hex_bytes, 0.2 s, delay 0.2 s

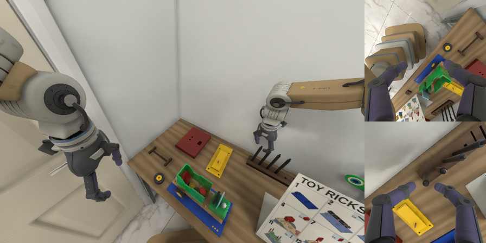R 399 498 382, 22 97 6, 23 1 -97, 33, tips 0 -25 146, 0 24 146. L -182 317 145, 1 100 1, -4 -1 100, 65, tips 0 42 146, 0 -40 147. Base. Head -7 41. Camera 1413, 0 66 75, 100 0 0

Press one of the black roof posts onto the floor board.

805800845800800800BCD8008008008008008008008008008008008007A8800800800800800800800800800800800
